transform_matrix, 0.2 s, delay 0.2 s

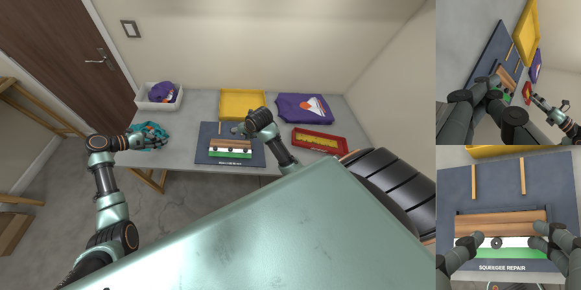R 461 -321 966, 41 -9 -91, -47 -87 -13, 59, tips 0 -39 146, 12 38 147, -12 38 147. L 573 36 1008, 18 -85 -50, 10 -49 87, 0, tips 0 -27 140, 12 -18 154, -12 -17 153. Base. Camera 116 -30 1554, 48 -23 -85, -42 -91 0
right matrix: 0.782 -0.470 0.409 0.461 -0.479 -0.873 -0.087 -0.321 0.398 -0.128 -0.908 0.966; gripper: 0.059; thumb: 0.000 -0.039 0.146; index: 0.012 0.038 0.147; middle: -0.012 0.038 0.147
left matrix: 0.978 0.103 0.180 0.573 0.207 -0.487 -0.848 0.036 0.000 0.867 -0.498 1.008; gripper: 0.000; thumb: 0.000 -0.027 0.140; index: 0.012 -0.018 0.154; middle: -0.012 -0.017 0.153
base: 0.000 0.000 0.000

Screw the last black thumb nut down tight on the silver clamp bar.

done
